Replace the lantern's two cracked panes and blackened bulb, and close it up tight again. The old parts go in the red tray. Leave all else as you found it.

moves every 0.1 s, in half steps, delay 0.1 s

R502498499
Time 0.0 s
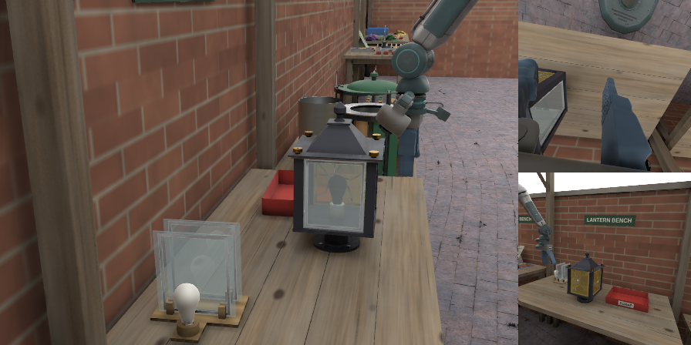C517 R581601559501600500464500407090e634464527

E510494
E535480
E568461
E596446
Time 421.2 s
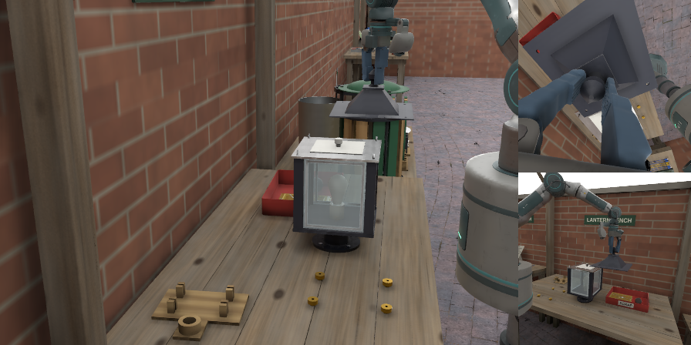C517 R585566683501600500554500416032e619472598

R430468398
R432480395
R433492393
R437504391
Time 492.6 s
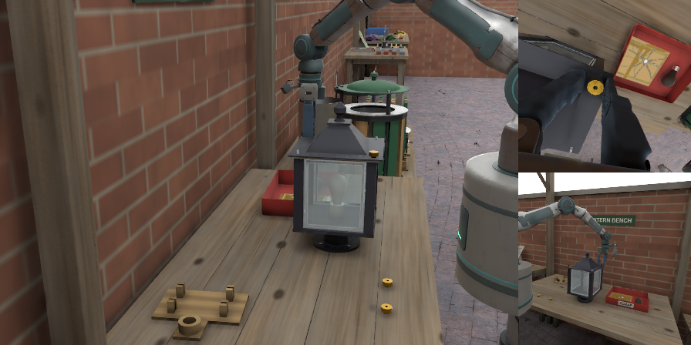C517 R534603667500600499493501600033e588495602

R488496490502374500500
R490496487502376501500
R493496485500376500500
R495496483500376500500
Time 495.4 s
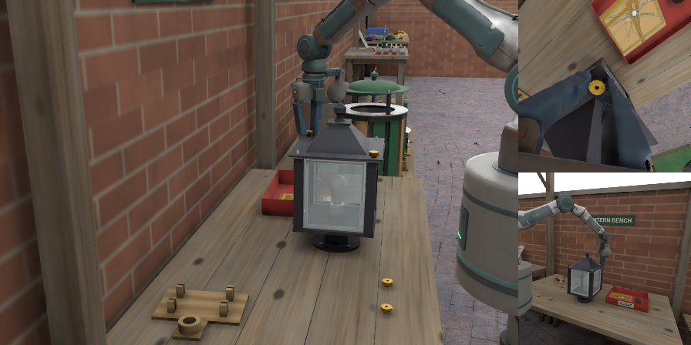C517 R537603665500600500591500542024e590491600

hold
hold
R501496492499530502500
R503496488499562502500
R501496485499594502500
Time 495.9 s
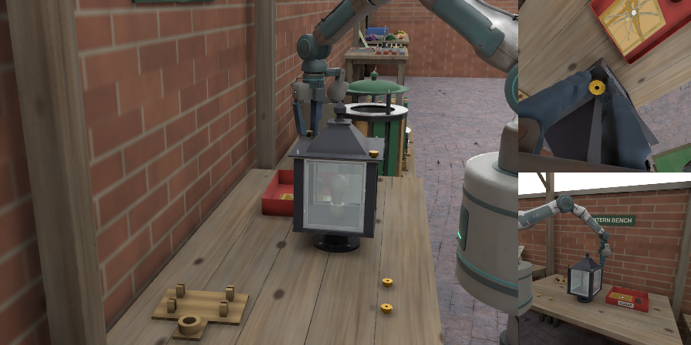C517 R537603665500600500593500536024e590490600

R500496484498612500500
R499496486498622500500
R496496486498624502500
R495496487499624503500
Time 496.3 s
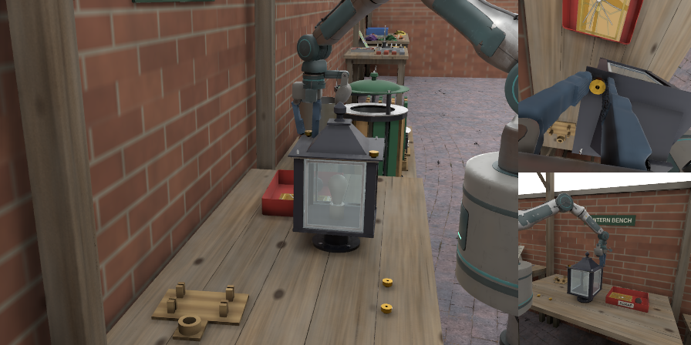C517 R536603662500600500589500454023e590489599

R492496488499624503500
R491496492499624501500
R491496492499626502500
R489496494499626502500
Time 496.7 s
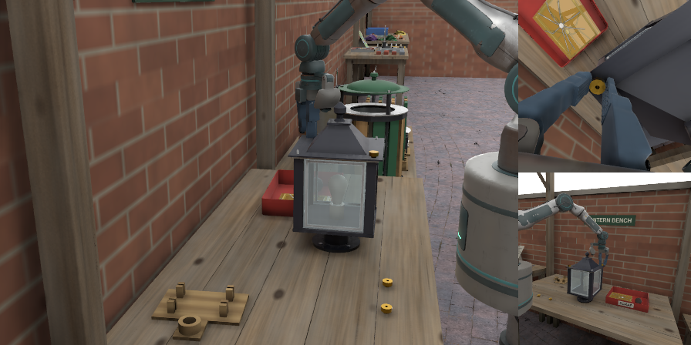C517 R534603661501600500523500403023e589489598

R490496497500624502500
R492496499498624502500
R492496501499624503500
R495496503499626503500
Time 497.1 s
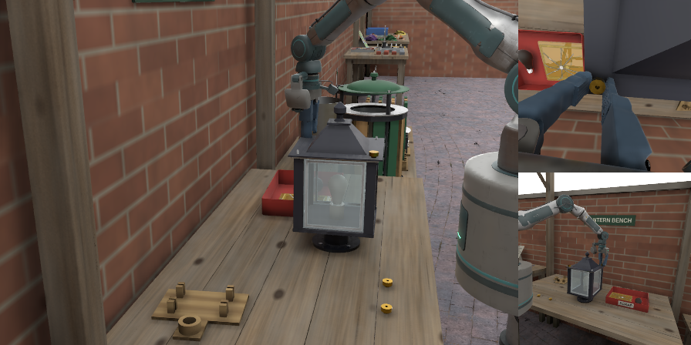C517 R532603661501600500449501414023e588491598

R496496504499626501500
R498496506499624502500
R500496506500624500500
R503496507500626500500
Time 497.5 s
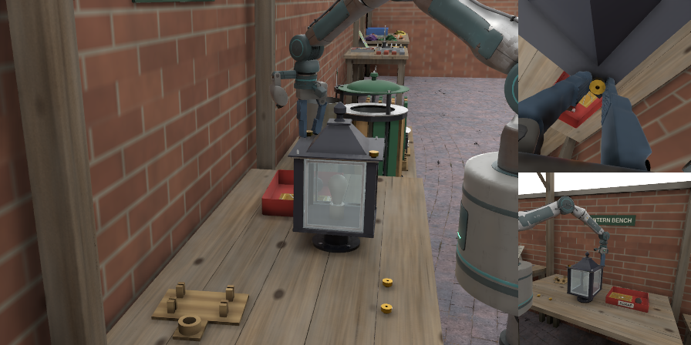C517 R531603663500600500401500484023e587493600

R504496506500626500500
R507496504500624500500
R509496504498624501500
R511496501498626501500
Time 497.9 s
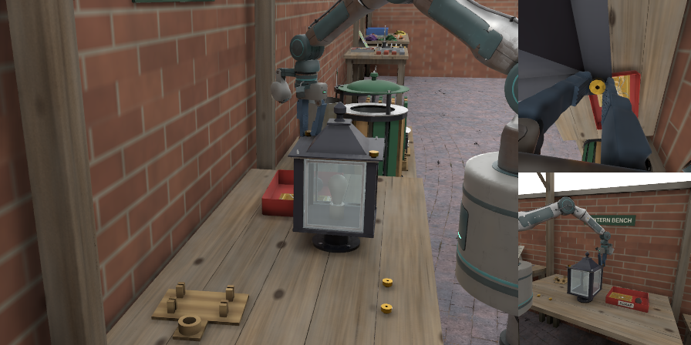C517 R532603665500600500424500565022e587494601

R513496500500626500500
R512496497500624500500
R511496494500622500500
R510496494498606500500
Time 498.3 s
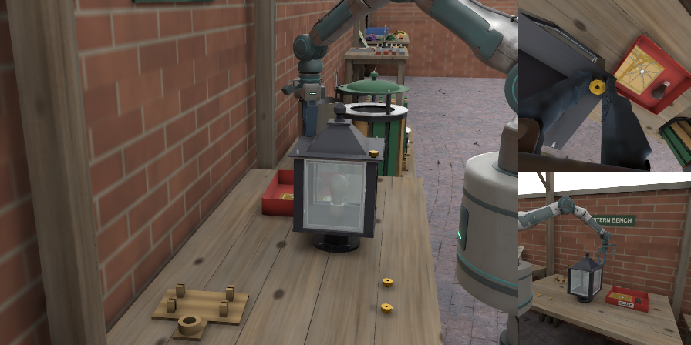C517 R534603666500600500512500599022e589493601

R508496492498582500510
R504496494500548500500
hold
hold
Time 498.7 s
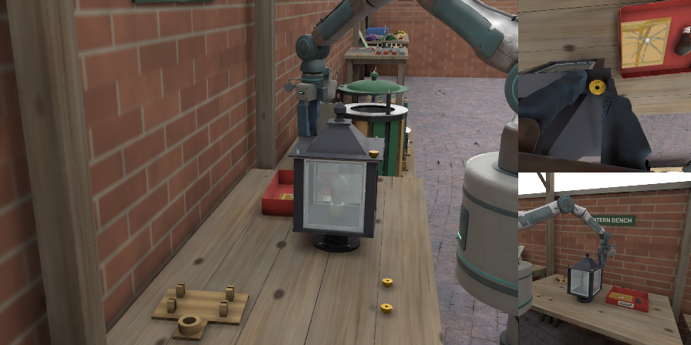C517 R536603666500600500557500582033e589492601

R502496496498494501500
R500496500500470500500
R498496504500440500500
R493498504500408500500
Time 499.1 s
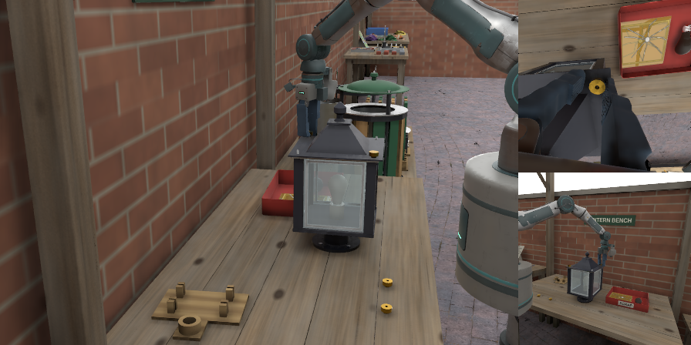C517 R536603666500600500552500585033e589492601

R488498503500388500500
R485498498502378499500
R486496493502376500500
R488496488502374500500
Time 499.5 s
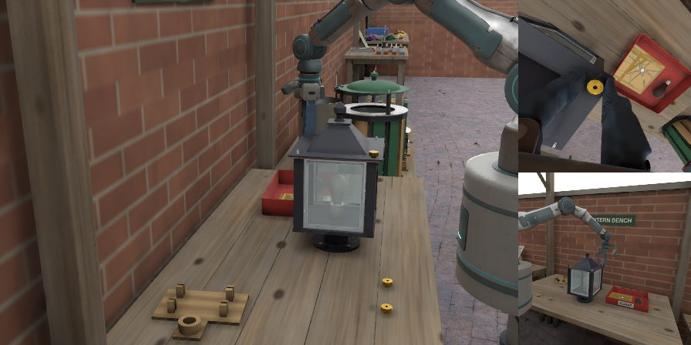C517 R533603667500600500472500596033e587495602

R490496487500374500500
R493496485500376500500
R494496484500376500500
R499496482501376502500
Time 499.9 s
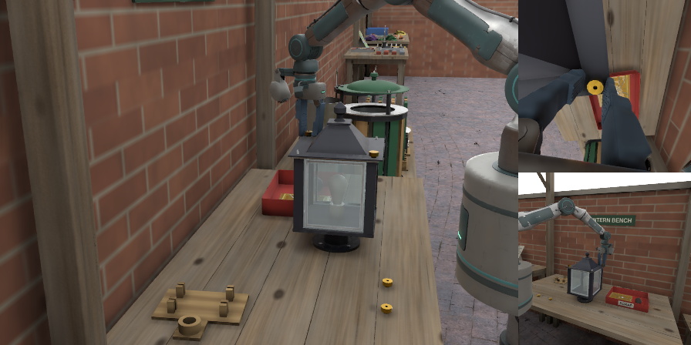C517 R531603665500600500408501540033e587494600

R500496481502376499500
R504496482502376500500
R506498483500376500500
R512496485500376500500
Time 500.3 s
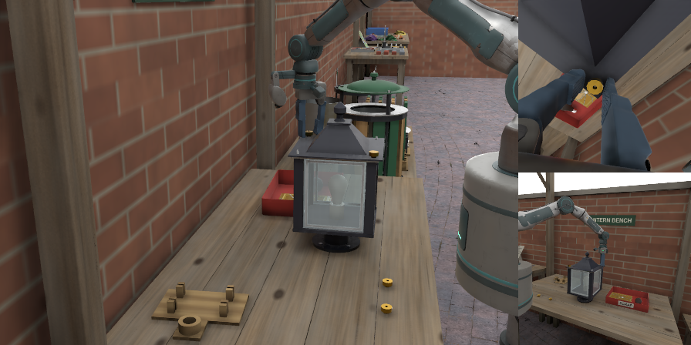C517 R530603662500600500406500466033e587492599

R515498488500376500500
R516496490501374499500
R516496492502374499500
R516496496502376499500
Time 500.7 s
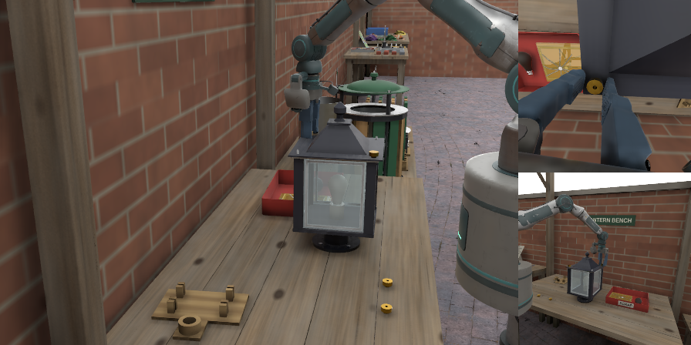C517 R533603660500600500477500403033e588489598

R516496498500376500500
R516498503500376498500
R515496507501376498500
R514498508503376499500
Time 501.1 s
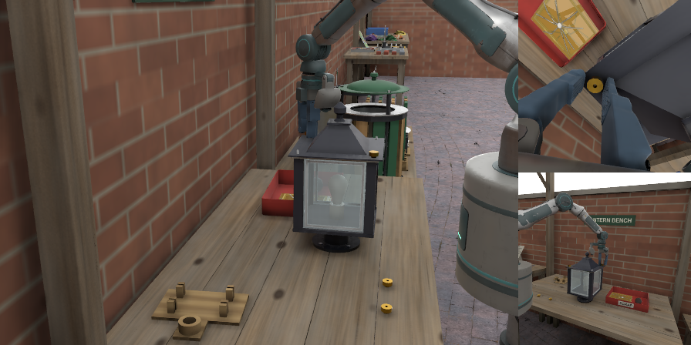C517 R536603660500600500559500420033e590488598

R510496509501376501500
R508496511500376500500
R503496512502378499500
R498498511502394500500
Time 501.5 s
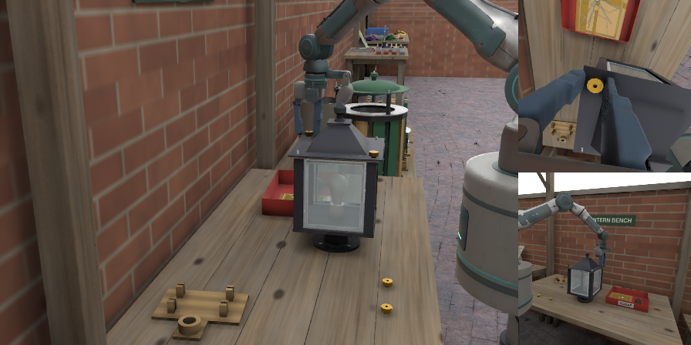C517 R538602663500600499600500493033e591489600

R496496506502418500487
R496496501500452500500
hold
hold
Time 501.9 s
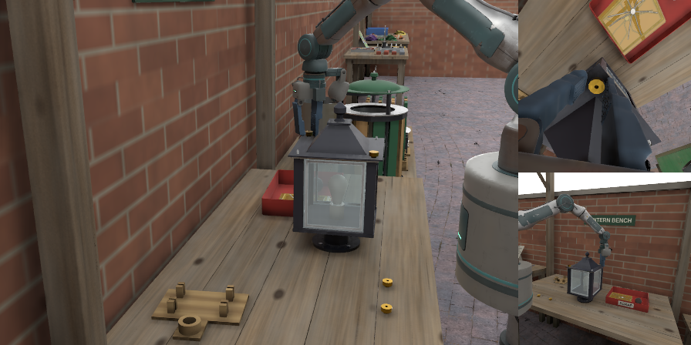C517 R537602665500600499591500542024e590491600

hold
R500498496502500501495
hold
R502498496500500500500
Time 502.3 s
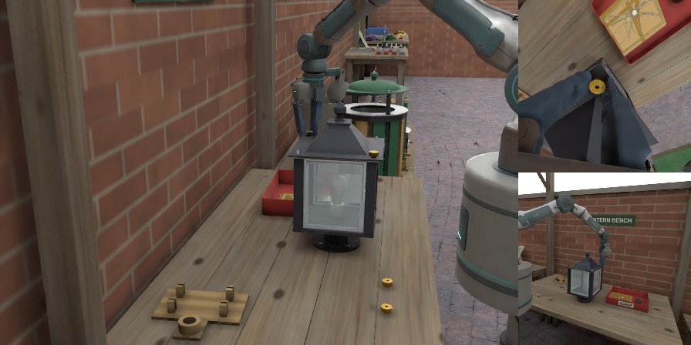C517 R537602665500600500591500542023e590490600

hold
hold
R501498494499530502500
R502498490499562502500
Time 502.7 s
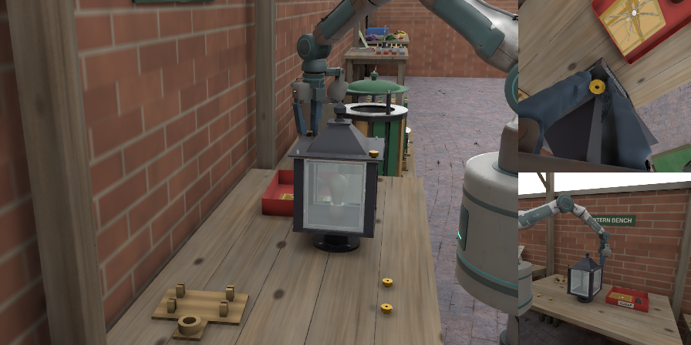C517 R537602665500600500591500541023e590490600

R500498487500592500500
R501498486500610500500
R499498484498622502500
R496498484498624502500
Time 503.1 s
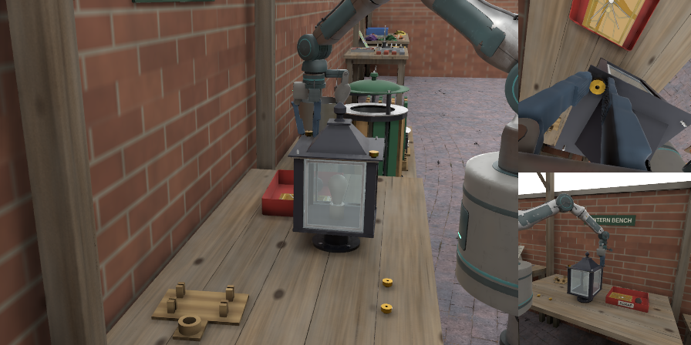C517 R537602663500600501599500485023e590489599

R492498486499624503500
R491498487498624501500
R490498490499626501500
R488498493499624502500
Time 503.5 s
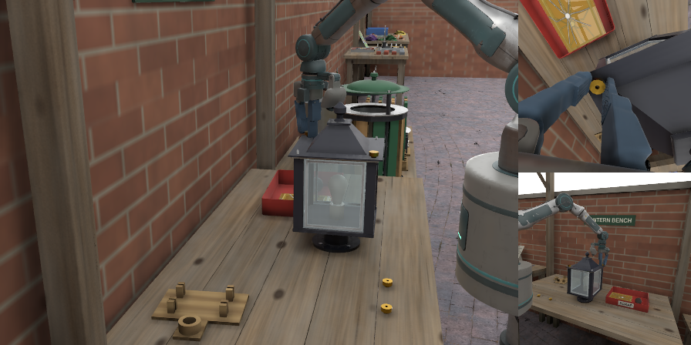C517 R535602661501600501543500410023e589489598

R489498496499624502500
R488498497500624502500
R490498501500624502500
R491498503499624503500
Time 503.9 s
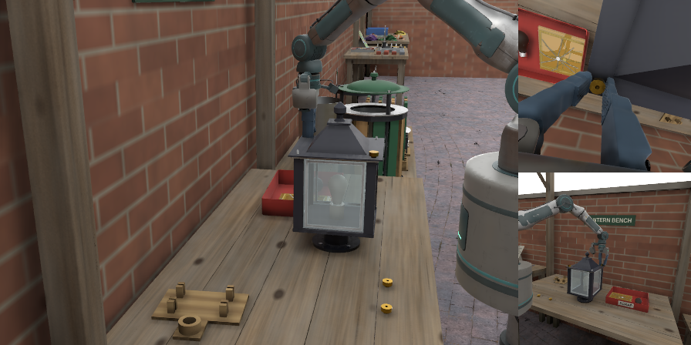C517 R533603661501600500458501409023e587491598

R491498505499626503500
R494498506500626503500
R497498508501624503500
R499498508501624503500
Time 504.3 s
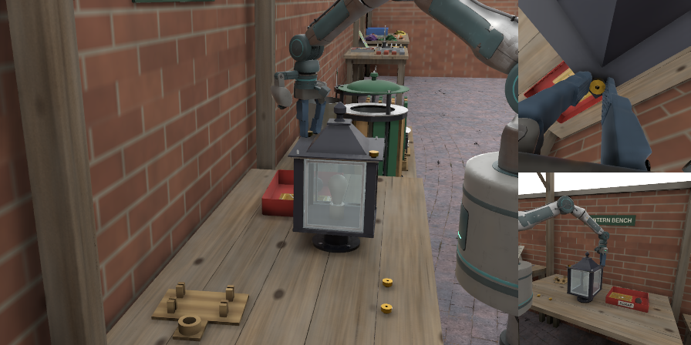C517 R531603663501600499404501474023e587493600

R503498509500624500500
R504498508500626500500
R508498506500626500500
R510498506500624500500
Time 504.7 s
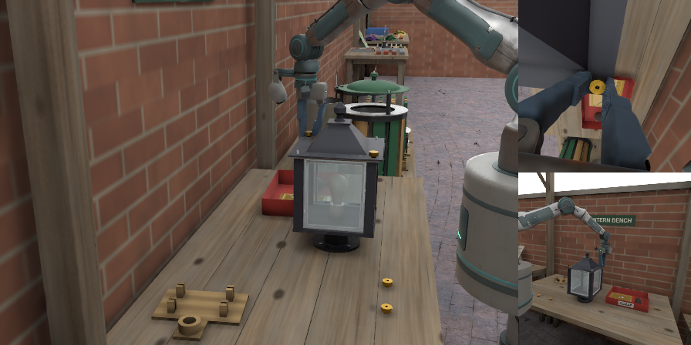C517 R532603665500600499418500557022e587494601

R511498504500624500500
R512498501500624500500
R514498498500626500500
R513498496500622500500
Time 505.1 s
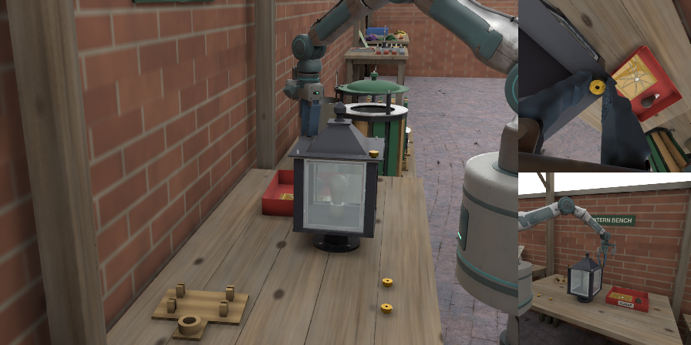C517 R534603666500600500490500600022e588493601

R512498494498606500500
R509498494498582500510
R506498493498548501500
R502498496500518500500
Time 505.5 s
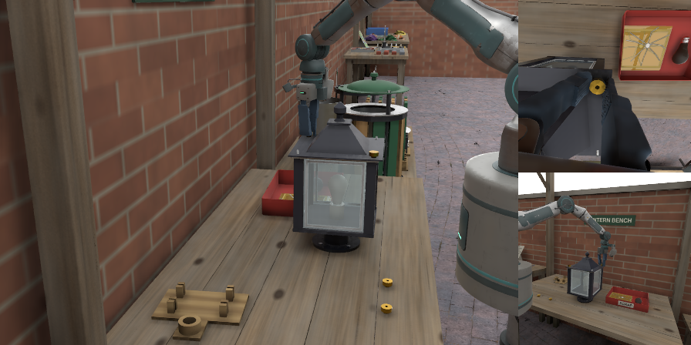C517 R535603666500600500555500583023e589492601

R502498496
R500498497500494500500
R500496500500470500500
R498496504500440500500
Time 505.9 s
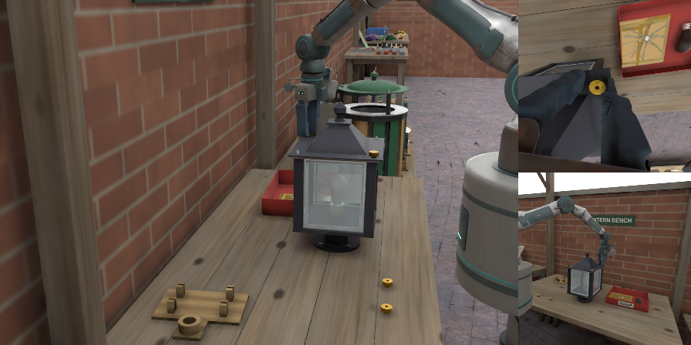C517 R536603666500600500557500582033e589492601

R493496504500408500500
R488498503500388500500
R485498498502378500500
R486498493502376500500
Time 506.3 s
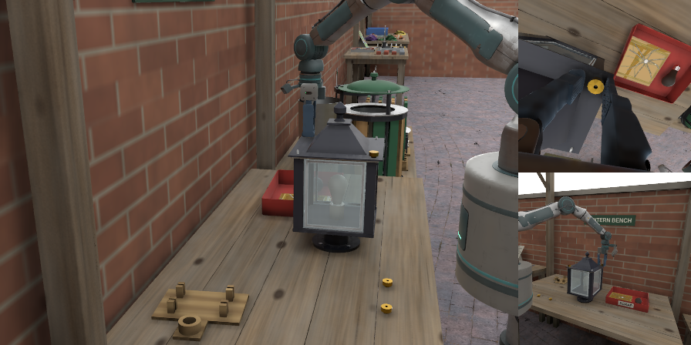C517 R534603667500600499493501600033e588495602

R488496490502376500500
R490496487500376500500
R493496485500376500500
R495498483500376500500
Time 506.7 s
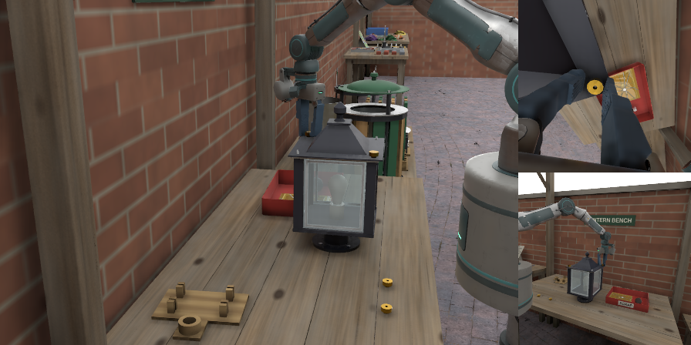C517 R531603666501600500426501568033e587495601

R499498482501374502500
R500496481501374502500
R504496482500376500500
R506496483500376498500
